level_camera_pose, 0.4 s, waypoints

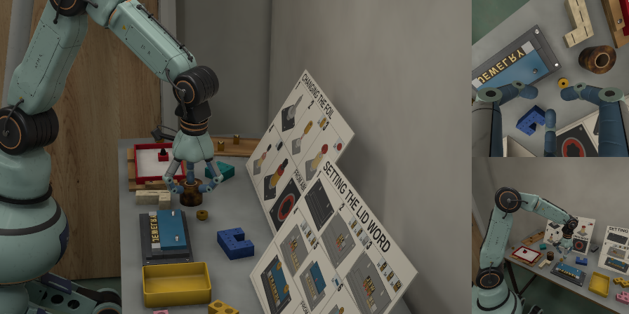R -89 807 1564, -5 100 8, 80 0 60, 38, tips 0 -29 132, 22 13 131, -22 13 131. Base. Camera 901, 1 42 91, 100 -1 0
R478702641495600508580500560038t500500500i500500500m500500500 B500500500

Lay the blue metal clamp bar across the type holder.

R482703647499600503514498599041t500501500i503502502m497501502
